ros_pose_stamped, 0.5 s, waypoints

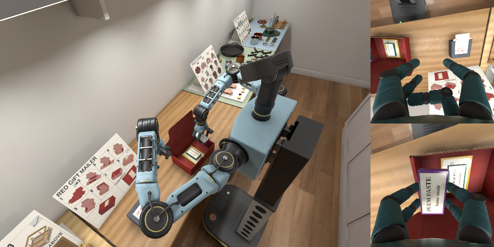R 374 -57 130, 0 -1 -100, 12 99 -1, 45, tips 19 -29 130, 19 32 131, -19 31 131, -19 -30 131. L 349 308 350, 0 0 -100, 0 100 0, 43, tips 19 28 132, 19 -31 131, -19 -28 131, -19 -27 85. Base. Camera -64 554 1059, 47 -50 -73, -78 -63 -7
right_pose: {position: {x: 0.3735, y: -0.0575, z: 0.1297}, orientation: {x: -0.059, y: -0.998, z: 0.005, w: 0.002}}
right_gripper: {position: 0.0450}
right_thumb: {thumb_x: 0.0186, thumb_y: -0.0292, thumb_z: 0.1299}
right_index: {index_x: 0.0186, index_y: 0.0321, index_z: 0.1309}
right_middle: {middle_x: -0.0186, middle_y: 0.0313, middle_z: 0.1309}
right_ring: {ring_x: -0.0186, ring_y: -0.0301, ring_z: 0.1306}
left_pose: {position: {x: 0.3489, y: 0.3077, z: 0.3505}, orientation: {x: -0.002, y: -1.000, z: 0.000, w: 0.002}}
left_gripper: {position: 0.0432}
left_thumb: {thumb_x: 0.0193, thumb_y: 0.0281, thumb_z: 0.1318}
left_index: {index_x: 0.0186, index_y: -0.0313, index_z: 0.1313}
left_middle: {middle_x: -0.0186, middle_y: -0.0283, middle_z: 0.1312}
left_ring: {ring_x: -0.0186, ring_y: -0.0274, ring_z: 0.0848}
base: {forward: 0.0000, left: 0.0000, turn_left: 0.000}

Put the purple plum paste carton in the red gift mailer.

right_pose: {position: {x: 0.3829, y: 0.0248, z: 0.1265}, orientation: {x: -0.014, y: -1.000, z: 0.002, w: 0.000}}
right_gripper: {position: 0.0306}
right_thumb: {thumb_x: 0.0186, thumb_y: -0.0028, thumb_z: 0.1201}
right_index: {index_x: 0.0186, index_y: -0.0109, index_z: 0.1123}
right_middle: {middle_x: -0.0186, middle_y: -0.0107, middle_z: 0.1123}
right_ring: {ring_x: -0.0186, ring_y: 0.0102, ring_z: 0.1123}
left_pose: {position: {x: 0.3492, y: 0.3085, z: 0.3502}, orientation: {x: -0.002, y: -1.000, z: 0.001, w: 0.002}}
left_index: {index_x: 0.0186, index_y: -0.0316, index_z: 0.1313}
left_middle: {middle_x: -0.0186, middle_y: -0.0281, middle_z: 0.1315}
left_ring: {ring_x: -0.0186, ring_y: -0.0276, ring_z: 0.0844}
base: {forward: 0.0001, left: 0.0000, turn_left: 0.000}
